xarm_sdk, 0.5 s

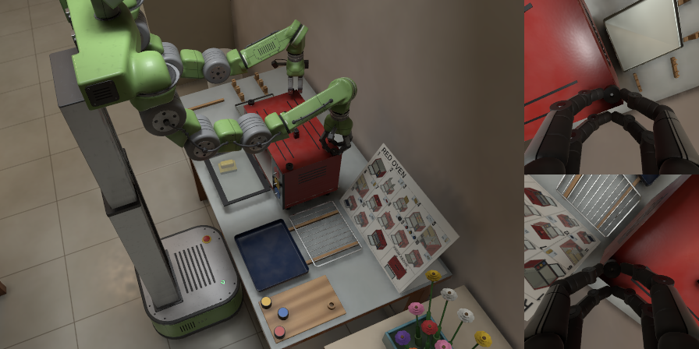R 631 -193 258, 0 -1 -100, -71 71 0, 19, tips 18 -17 147, 18 18 146, -18 6 143, -18 -7 143. L 633 148 259, 1 -1 -100, 42 91 0, 19, tips 19 17 147, 18 -18 147, -18 -6 143, -18 6 143. Base. Camera 30 -1133 1442, 21 60 -77, 93 -37 -5
right.set_servo_cartesian([630.8, -193.2, 258.0, -179.9, -0.5, -134.9])
right.set_gripper_position(129)
right.move_thumb(17.9, -16.7, 146.8)
right.move_index(18.4, 18.4, 146.4)
right.move_middle(-18.4, 6.4, 143.3)
right.move_ring(-18.4, -7.0, 143.1)
left.set_servo_cartesian([632.5, 148.1, 259.2, -179.9, 0.4, 155.0])
left.set_gripper_position(126)
left.move_thumb(18.6, 17.2, 146.7)
left.move_index(18.4, -17.5, 146.5)
left.move_middle(-18.4, -6.1, 142.7)
left.move_ring(-18.4, 6.1, 142.7)
base.move(0.0, 0.0, 0.0)

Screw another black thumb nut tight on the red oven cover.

right.set_servo_cartesian([633.8, -213.2, 257.9, -179.8, -0.3, -203.5])
right.set_gripper_position(29)
right.move_thumb(18.4, -11.2, 144.8)
right.move_index(18.4, 8.5, 143.1)
right.move_middle(-18.4, 9.0, 143.8)
right.move_ring(-18.4, -9.5, 144.0)
left.set_servo_cartesian([615.0, 137.2, 259.4, -180.0, 0.4, 86.4])
left.set_gripper_position(27)
left.move_thumb(18.6, 8.9, 143.7)
left.move_index(18.4, -8.1, 143.0)
left.move_middle(-18.4, -7.4, 143.6)
left.move_ring(-18.4, 7.2, 142.7)
base.move(-0.2, -0.1, 0.0)
